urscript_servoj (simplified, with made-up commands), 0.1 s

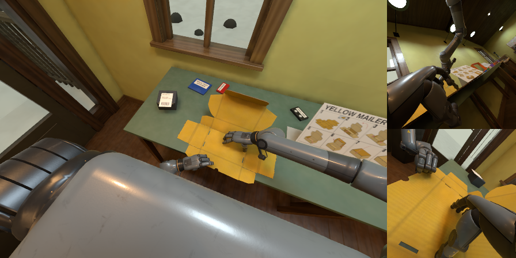R joints 51 57 -88 105 86 -24 -37, 457 -91 16, 2 4 -100, 12 99 4, 96, tips 17 -14 121, 29 106 123, 6 107 125, -18 107 121. L joints -22 24 -41 80 -23 51 20, 309 13 2, 45 -72 -52, -27 45 -85, 27, tips 18 -16 108, 27 -76 109, 6 -43 75, -13 -40 67. Torso joints 737. Base. Head 21 60. Camera 107 23 696, 47 18 -87, 36 -93 0
right: servoj([0.8856, 0.9949, -1.5391, 1.8248, 1.5056, -0.4148, -0.6394])
right: rq_move(0)
right: set_thumb([0.017, -0.014, 0.121])
right: set_index([0.029, 0.106, 0.123])
right: set_middle([0.006, 0.107, 0.125])
right: set_ring([-0.018, 0.107, 0.121])
left: servoj([-0.3840, 0.4114, -0.7213, 1.3978, -0.4021, 0.8917, 0.3485])
left: rq_move(183)
left: set_thumb([0.018, -0.016, 0.108])
left: set_index([0.027, -0.076, 0.109])
left: set_middle([0.006, -0.043, 0.075])
left: set_ring([-0.013, -0.040, 0.067])
set_torso([0.737])
set_base([0.000, 0.000, 0.0000])
set_head([0.3682, 1.0498])

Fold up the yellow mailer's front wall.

right: servoj([0.8765, 0.9575, -1.5503, 1.7739, 1.5059, -0.4180, -0.6368])
right: set_thumb([0.018, -0.008, 0.123])
right: set_index([0.029, 0.106, 0.124])
right: set_middle([0.006, 0.111, 0.125])
left: servoj([-0.3698, 0.4251, -0.7173, 1.4374, -0.4062, 0.8528, 0.3837])
left: rq_move(181)
left: set_middle([0.006, -0.044, 0.074])
left: set_ring([-0.013, -0.040, 0.066])
set_torso([0.736])
set_base([0.000, 0.000, 0.0005])
